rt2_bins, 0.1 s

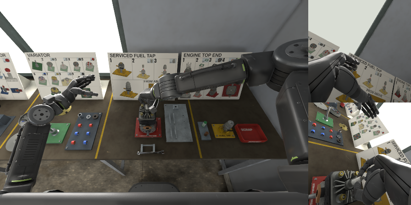R 454 32 214, 0 0 -100, 64 76 0, 6, tips 14 26 90, 16 52 92, 5 37 60, -8 34 54, -18 33 48. L 504 256 299, 38 -90 -22, -92 -35 -17, 81, tips 13 10 103, 18 -89 104, 3 -89 105, -11 -90 102, -24 -88 86. Base. Head 0 53. Camera 127 1 673, 60 0 -80, 0 -100 0

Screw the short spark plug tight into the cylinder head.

0 128 128 128 128 128 128 248 126 129 128 129 127 128 128 128 128 128 128 128 128 128 128 128 128 128 128 128 128 0 128 128 128 128 128 128 128 128 128 128 128 128 128 128 128 128 128 128 128 128
